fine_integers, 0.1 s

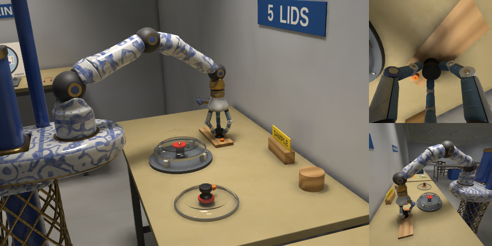R 644 131 49, 0 0 -100, 98 21 0, 38, tips 0 -27 146, 24 14 146, -23 13 147. Base. Camera 77 -1407 667, 25 91 -33, 96 -28 -7
64439,13126,4916,19716,24453,-35,3824,0,-2654,14637,2422,1440,14643,-2309,1327,14687,0,0,0

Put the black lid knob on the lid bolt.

64434,13130,4913,19716,24454,-37,2108,0,-2191,14636,2501,1426,14652,-2281,1310,14596,-15,-7,1
